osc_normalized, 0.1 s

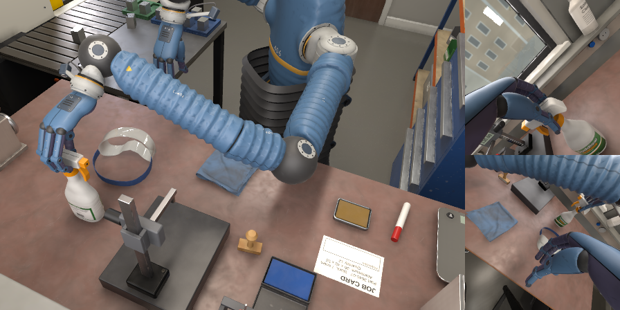R 585 268 202, -20 -18 -96, 70 66 -27, 39, tips 15 15 144, 23 68 142, 6 68 142, -10 69 138. L 902 495 198, 21 21 -95, -69 -66 -30, 33, tips 15 -11 144, 23 -60 142, 6 -58 142, -11 -58 138. Camera 782 1090 769, -28 -63 -73, -93 37 4

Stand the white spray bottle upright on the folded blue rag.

[0.000, 0.000, 0.000, 0.000, 0.000, 0.000, 0.33, 0.000, 0.000, 0.000, 0.000, 0.000, 0.000, 0.000, 0.000, 0.000, 0.000, 0.000, 0.000, 0.000, 0.000, 0.000, 0.000, 0.000, 0.000, 0.50, 0.000, 0.000, 0.000, 0.000, 0.008, 0.000, 0.000, 0.000, 0.000, 0.000, 0.000, 0.000]
